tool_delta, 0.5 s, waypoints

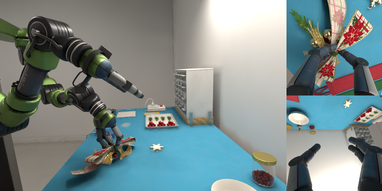R -39 55 439, 64 61 47, -47 -16 87, 72, tips 0 -45 146, 12 44 146, -12 44 146. L -136 290 568, 17 98 7, 91 -13 -39, 3, tips 0 16 145, 12 3 143, -12 -12 147. Camera 364, -1 17 99, 100 6 0

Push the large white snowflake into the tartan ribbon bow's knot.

R499499502500500500499t500500500i500500501m500500501 L506500489500501500498t500485494i500505498m500514495
